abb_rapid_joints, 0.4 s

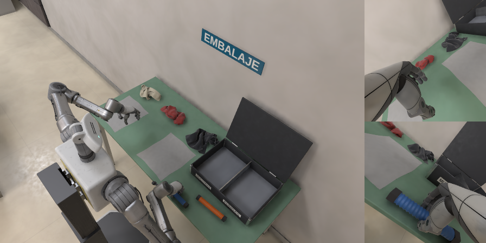R joints 6 47 -58 133 -8 -79 72, 414 -201 22, 0 0 -100, 100 0 0, 29, tips 14 24 134, 25 69 136, 6 69 136, -11 69 132. L joints 32 89 -55 143 34 -59 75, 497 330 214, 0 0 -100, -100 9 0, 70, tips 12 -8 134, 24 -94 135, 6 -94 135, -11 -94 131. Torso joints 791. Base. Camera -128 -791 1603, 47 47 -75, 73 -69 2
T_ROB_R: MoveAbsJ [5.6,47.5,-58.3,133.1,-7.5,-79.3,71.7], vmax, fine, tool0;
T_ROB_R: g_MoveTo 29.1;
T_ROB_R: Set_thumb [14.1,23.8,134.4];
T_ROB_R: Set_index [24.6,69.3,135.8];
T_ROB_R: Set_middle [6.3,69.0,136.0];
T_ROB_R: Set_ring [-11.1,68.9,131.7];
T_ROB_L: MoveAbsJ [32.3,89.4,-55.3,142.6,33.8,-58.9,75.0], vmax, fine, tool0;
T_ROB_L: g_MoveTo 69.8;
T_ROB_L: Set_thumb [11.6,-8.0,134.1];
T_ROB_L: Set_index [24.5,-93.9,135.5];
T_ROB_L: Set_middle [6.4,-94.2,135.3];
T_ROB_L: Set_ring [-11.2,-94.3,131.3];
Set_torso [791.5];
Set_base [0.0,0.0,0.0];

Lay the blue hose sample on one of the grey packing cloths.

T_ROB_R: g_MoveTo 11.7;
T_ROB_R: Set_thumb [16.3,48.0,128.3];
T_ROB_R: Set_index [23.8,58.9,132.2];
T_ROB_R: Set_middle [6.3,64.2,133.2];
T_ROB_R: Set_ring [-11.1,67.1,130.7];
T_ROB_L: g_MoveTo 69.5;
T_ROB_L: Set_thumb [11.8,-8.2,134.1];
T_ROB_L: Set_index [24.5,-93.7,135.5];
T_ROB_L: Set_middle [6.4,-94.9,135.3];
T_ROB_L: Set_ring [-11.2,-94.2,131.3];
Set_base [-0.1,0.0,0.0];
